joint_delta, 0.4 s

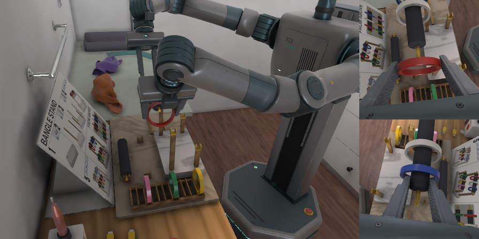R joints 107 45 -99 90 -60 61 -31, 699 -162 276, 19 57 -80, 95 -32 0, 35. L joints 88 6 -43 36 -95 108 -75, 766 36 281, -18 -54 -82, -95 31 0, 79. Torso joints 655. Base. Camera 1072 590 682, -46 -69 -56, -85 53 4

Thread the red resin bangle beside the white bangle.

R499501501501501499499466 L480495511536514488535490
